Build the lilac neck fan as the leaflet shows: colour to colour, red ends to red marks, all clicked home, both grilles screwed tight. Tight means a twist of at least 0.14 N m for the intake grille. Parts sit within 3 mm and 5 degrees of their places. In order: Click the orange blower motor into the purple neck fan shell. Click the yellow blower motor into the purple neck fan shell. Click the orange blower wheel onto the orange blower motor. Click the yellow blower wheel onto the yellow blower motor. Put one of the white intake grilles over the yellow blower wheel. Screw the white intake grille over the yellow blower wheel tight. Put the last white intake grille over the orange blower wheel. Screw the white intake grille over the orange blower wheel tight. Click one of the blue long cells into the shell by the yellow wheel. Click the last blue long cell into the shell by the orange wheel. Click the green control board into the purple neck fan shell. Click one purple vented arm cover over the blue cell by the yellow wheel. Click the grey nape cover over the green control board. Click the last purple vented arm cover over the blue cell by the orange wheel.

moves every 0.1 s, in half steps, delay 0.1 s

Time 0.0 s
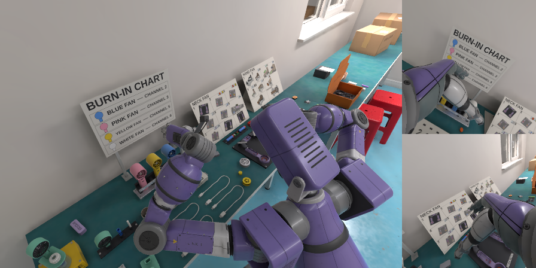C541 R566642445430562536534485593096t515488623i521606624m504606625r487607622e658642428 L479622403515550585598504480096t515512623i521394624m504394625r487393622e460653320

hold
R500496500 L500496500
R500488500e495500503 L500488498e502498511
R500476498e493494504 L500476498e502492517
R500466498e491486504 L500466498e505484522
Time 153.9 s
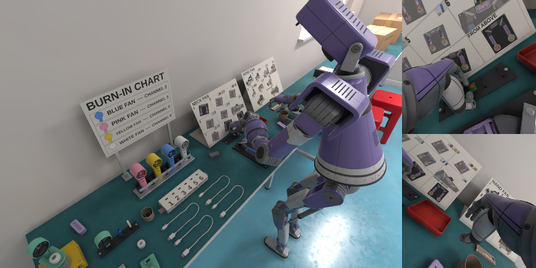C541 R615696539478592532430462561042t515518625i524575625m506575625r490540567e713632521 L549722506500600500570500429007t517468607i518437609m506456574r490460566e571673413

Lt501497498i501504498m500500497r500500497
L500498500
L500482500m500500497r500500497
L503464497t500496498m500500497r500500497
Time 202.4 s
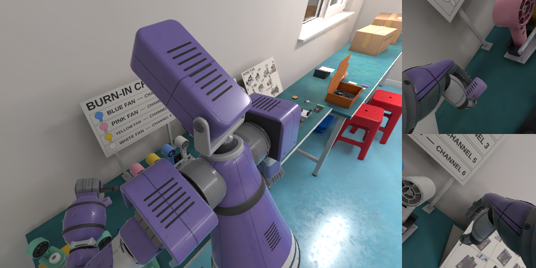C541 R496683476481591537435460564045t515516624i524577626m506577626r490540566e566676390 L386695370487598483542490410026t515477624i524434625m507438625r489457556e422653285

L528498502503538503500
L530498503503540503500
L531500501503538503500t504470490i498514495
L533500501505538503500t504472491i498513496m500513494
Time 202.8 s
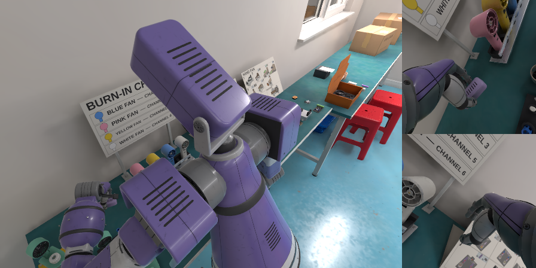C541 R496683476481591537435460564045t515516624i524577626m506577626r490540566e566676390 L392694371481598490516493401026t515477624i524434625m505438625r489457556e422651280

L533500501505540505500
L533502500505538505500
L533504500505538505500
L533504500505540505500
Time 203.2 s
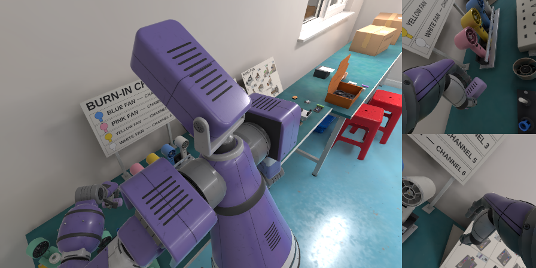C541 R496683476481591537435460564045t515516624i524577626m506577626r490540566e566676390 L398694371477597498492496400026t515477624i523434625m506438625r489457556e421648276

L533504500505540505500
L535504500507538506500
L535504500507538506500
L535504498507538506500
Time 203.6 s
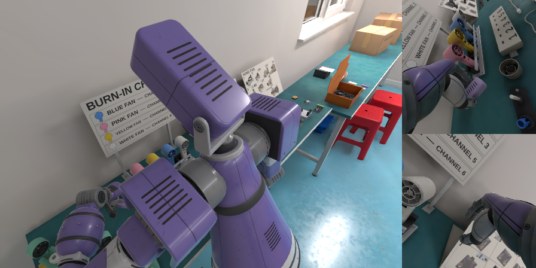C541 R496683476481591537435460564045t515516624i524577626m506577626r490540566e566676390 L405695372473596510462499408026t515477624i523434625m506438625r489457556e421645273

L533504498507538506500
L533506498506536508500
L530506497506534508500
L525504498505528505500
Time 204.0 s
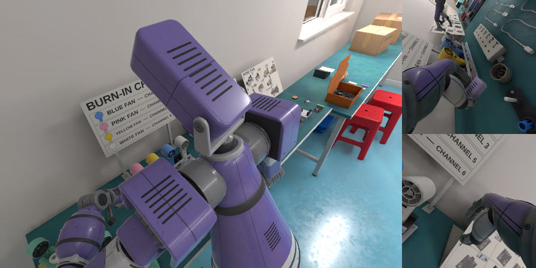C541 R496683476481591537435460564045t515516624i524577626m506577626r490540566e566676390 L413696372473594522438501421026t515477624i523434625m506438625r489457556e421644272

L515502499503516503500
hold
hold
L500500500499500498500t502472491
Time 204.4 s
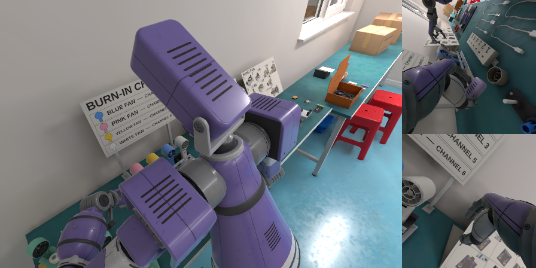C541 R496683476481591537435460564045t515516624i524577626m506577626r490540566e566676390 L416696372473592528429501430026t515477624i523434625m506438625r489457556e421643271

hold
hold
hold
B500498500
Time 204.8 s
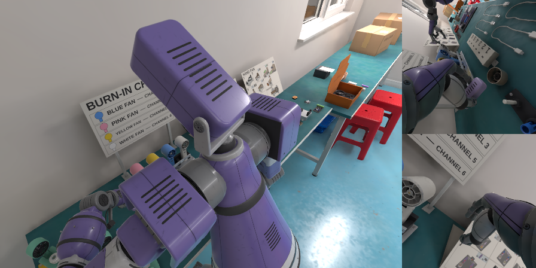C541 R496683476481591537435460564045t515516624i524577626m506577626r490540566e566676390 L416696372474593528428501430026t515477624i523434625m506438625r489457556e421643271

B499495500
L500500500 B498492500
B497488500
B497485500
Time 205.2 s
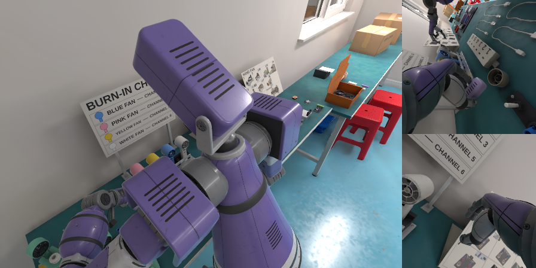C541 R497683477481591537435460564045t515516624i524577626m506577626r490540566e568676391 L418696373474593528428501430026t514477624i523434625m506438625r489457556e422643272

B496481500
B495478500
B494475500
B494473500
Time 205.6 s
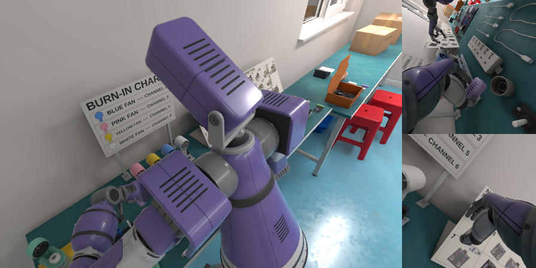C541 R504683481481591537435460564045t515516624i524577626m506577626r490540566e574676395 L425696377474593528429501430026t514477624i523434625m506438625r489457556e428643276

B494470500
R500500500 B493467500
B492465500
B492463500
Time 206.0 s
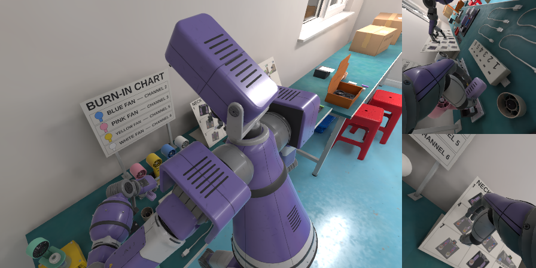C541 R515683488481591537435460564045t515516624i524577626m506577626r490540566e584676402 L435696384474593528429501430026t514477624i523434625m506438625r489457556e439643283

B492462500
B492461500
B491459500
B491459500
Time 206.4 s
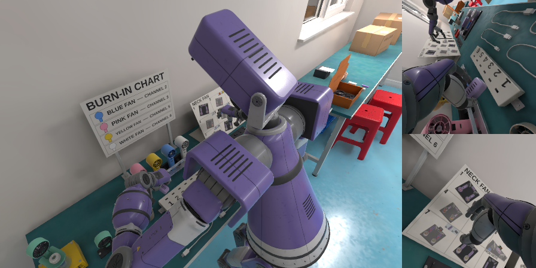C541 R529683497481591537435460564045t515516624i524577626m506577626r490540566e598676411 L449696393474593528429501430026t514477624i523434625m506438625r489457556e452643292

B491458500
B491459500
B491458500
B491458500
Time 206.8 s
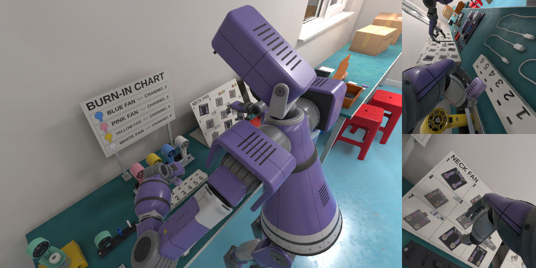C541 R541683505481591537435460564045t515516624i524577626m506577626r490540566e612676420 L462696401474593528429501430026t514477624i523434625m506438625r489457556e466643301

B491460500
B491461500
B492463500
B493463500
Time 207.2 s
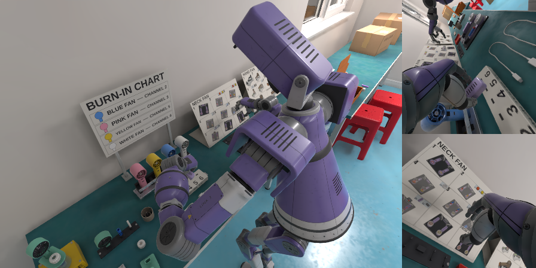C541 R558683515481591537435460564045t515516624i524577626m506577626r490540566e626676429 L478696412474593528429501430026t514477624i523434625m506438625r489457556e481643310

B493466501
B493468501
B493471500
B494473499
